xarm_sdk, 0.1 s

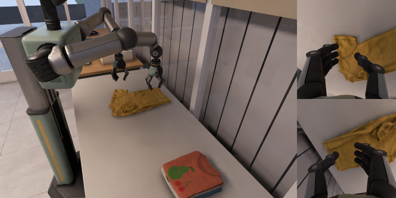R 562 104 153, 0 0 -100, -100 -10 0, 40, tips 0 -30 145, 23 28 146, 0 28 147, -23 28 146. L 325 293 124, -1 0 -100, 97 -24 0, 40, tips 0 30 145, 23 -28 146, 0 -28 146, -23 -28 146. Base. Camera 422 -955 754, 8 83 -55, 100 -9 1
right.set_servo_cartesian([562.3, 103.5, 152.7, 179.8, -0.3, -84.5])
right.set_gripper_position(270)
right.move_thumb(0.0, -29.5, 144.9)
right.move_index(23.0, 28.2, 146.3)
right.move_middle(0.0, 28.2, 146.8)
right.move_ring(-23.0, 28.3, 146.5)
left.set_servo_cartesian([325.5, 293.0, 123.5, -179.7, 0.3, 76.0])
left.set_gripper_position(272)
left.move_thumb(0.0, 29.7, 144.9)
left.move_index(23.0, -28.0, 146.4)
left.move_middle(0.0, -28.4, 146.4)
left.move_ring(-23.0, -28.1, 146.4)
base.move(0.0, 0.0, 0.0)

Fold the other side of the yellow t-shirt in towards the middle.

right.set_servo_cartesian([565.9, 106.6, 151.6, 179.8, -0.3, -86.3])
right.set_gripper_position(268)
right.move_thumb(0.0, -29.3, 145.0)
right.move_index(23.0, 28.0, 146.3)
right.move_middle(0.0, 28.9, 146.7)
right.move_ring(-23.0, 28.8, 146.4)
left.set_servo_cartesian([320.9, 292.9, 121.9, -179.7, 0.3, 74.7])
left.set_gripper_position(269)
left.move_thumb(0.0, 29.6, 144.9)
left.move_index(23.0, -27.8, 146.4)
left.move_middle(0.0, -28.9, 146.6)
left.move_ring(-23.0, -27.9, 146.4)
